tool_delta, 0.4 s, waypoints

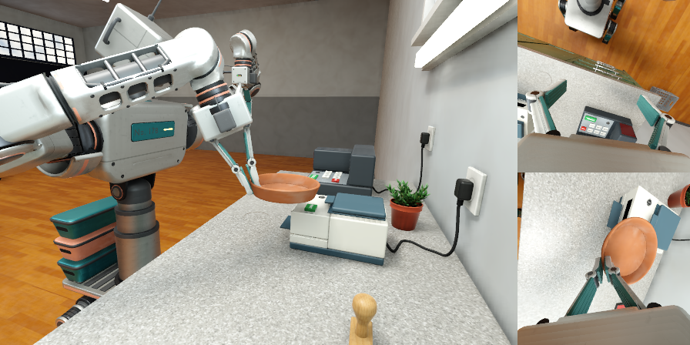R -13 156 559, 38 92 6, 91 -39 14, 5. L -60 39 1100, 0 100 0, 22 0 98, 144. Camera 320, 0 23 97, 100 -1 0

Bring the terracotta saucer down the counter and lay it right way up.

R657521505498501500495 L501500500500500500500
